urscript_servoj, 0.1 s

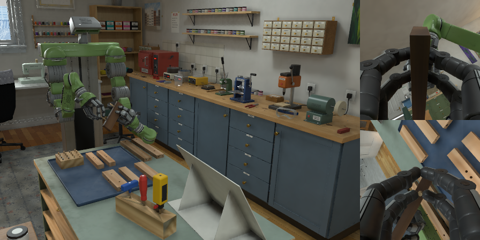R joints -1 -12 66 94 150 137 -78, 545 -100 271, 58 37 -73, -52 -52 -68, 0, tips 19 -5 146, 18 8 146, -18 10 146, -18 -10 147. L joints 0 23 0 65 -92 127 104, 505 17 279, -18 -71 68, -86 -22 -46, 12, tips 19 13 145, 18 -15 145, -18 -15 145, -18 14 145. Torso joints 681. Base. Camera 2185 -688 747, -80 54 -28, 56 83 2
servoj([-0.0188, -0.2090, 1.1470, 1.6374, 2.6230, 2.3836, -1.3604]) # right
rq_move(255) # right
set_thumb([0.019, -0.005, 0.146]) # right
set_index([0.018, 0.008, 0.146]) # right
set_middle([-0.018, 0.010, 0.146]) # right
set_ring([-0.018, -0.010, 0.147]) # right
servoj([-0.0029, 0.4036, -0.0002, 1.1373, -1.6059, 2.2201, 1.8211]) # left
rq_move(230) # left
set_thumb([0.019, 0.013, 0.145]) # left
set_index([0.018, -0.015, 0.145]) # left
set_middle([-0.018, -0.015, 0.145]) # left
set_ring([-0.018, 0.014, 0.145]) # left
set_torso([0.681])
set_base([0.000, 0.000, 0.0000])

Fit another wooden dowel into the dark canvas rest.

servoj([-0.0255, -0.2042, 1.1356, 1.6369, 2.6309, 2.3716, -1.3548]) # right
set_thumb([0.019, -0.003, 0.146]) # right
set_index([0.018, 0.004, 0.145]) # right
set_middle([-0.018, 0.006, 0.145]) # right
set_ring([-0.018, -0.006, 0.145]) # right
rq_move(255) # left
set_thumb([0.019, -0.028, 0.116]) # left
set_index([0.019, 0.040, 0.088]) # left
set_middle([-0.017, 0.041, 0.087]) # left
set_ring([-0.017, -0.041, 0.094]) # left
set_base([0.000, 0.000, 0.0001])
